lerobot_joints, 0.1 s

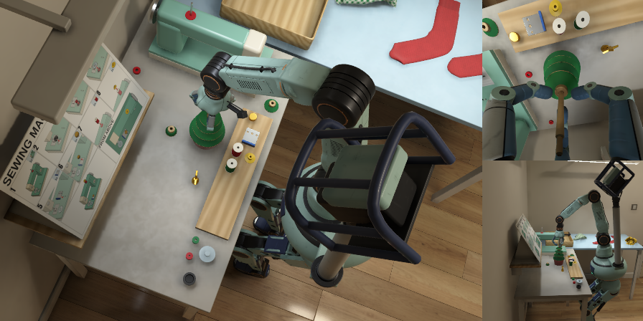R joints 11 2 122 2 46 -61, 351 -73 185, 1 0 -100, 67 74 0, 31, tips 0 -25 132, 20 11 132, -20 11 132. Torso joints 227. Base. Camera 233 579 1637, -1 -36 -93, -93 -35 14
{"j1.pos": 11.5, "j2.pos": 2.4, "j3.pos": 121.8, "j4.pos": 2.5, "j5.pos": 45.8, "j6.pos": -60.9, "grip.pos": 22, "thumb_x.pos": 0.0, "thumb_y.pos": -25.1, "thumb_z.pos": 132.3, "index_x.pos": 19.5, "index_y.pos": 11.3, "index_z.pos": 131.7, "middle_x.pos": -19.8, "middle_y.pos": 10.9, "middle_z.pos": 131.9, "t1.pos": 227.0, "forward.pos": 0.0, "left.pos": 0.0, "turn_left.pos": 0.0}

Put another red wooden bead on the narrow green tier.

{"j1.pos": 11.7, "j2.pos": -1.0, "j3.pos": 119.0, "j4.pos": 2.3, "j5.pos": 51.9, "j6.pos": -60.8, "grip.pos": 23, "thumb_x.pos": 0.0, "thumb_y.pos": -23.7, "thumb_z.pos": 132.7, "index_x.pos": 20.7, "index_y.pos": 12.2, "index_z.pos": 131.8, "middle_x.pos": -21.0, "middle_y.pos": 11.8, "middle_z.pos": 132.0, "t1.pos": 227.0, "forward.pos": 0.0, "left.pos": 0.0, "turn_left.pos": 0.0}
